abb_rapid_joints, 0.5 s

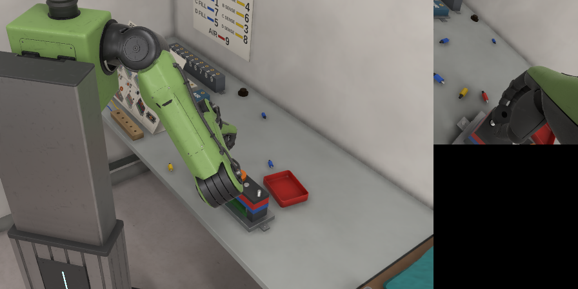R joints -33 37 135 -74 57, 313 -303 142, 1 0 -100, 88 -47 1, 28, tips 15 25 124, 24 68 125, 5 68 125, -10 43 56. Torso joints 835. Base. Camera -887 -542 1085, 78 16 -60, 22 -98 2
MoveAbsJ [-32.7,37.2,135.2,-73.5,56.8], vmax, fine, tool0;
g_MoveTo 28.2;
Set_thumb [15.3,24.7,124.1];
Set_index [23.8,67.9,125.3];
Set_middle [5.5,67.8,125.0];
Set_ring [-9.9,42.9,55.9];
Set_torso [835.1];
Set_base [0.0,0.0,0.0];

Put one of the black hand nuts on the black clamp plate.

MoveAbsJ [-33.8,36.2,132.4,-68.4,53.9], vmax, fine, tool0;
g_MoveTo 13.3;
Set_thumb [16.9,42.0,119.0];
Set_index [22.6,58.6,122.9];
Set_middle [5.4,59.3,122.1];
Set_ring [-9.9,43.0,55.9];
